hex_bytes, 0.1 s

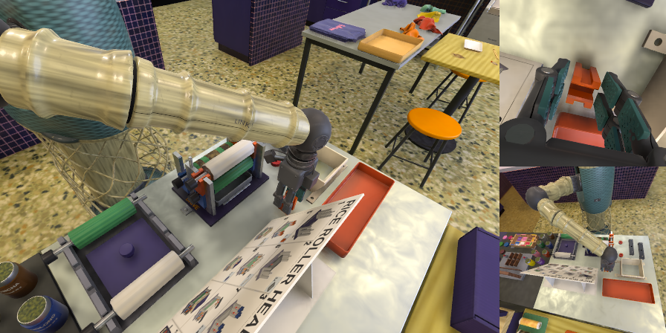R 132 534 386, 0 100 0, 69 0 73, 44. Base. Camera 1432, 4 73 68, 100 -5 0

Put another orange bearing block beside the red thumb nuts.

7FF80A7508008008009BB800800800
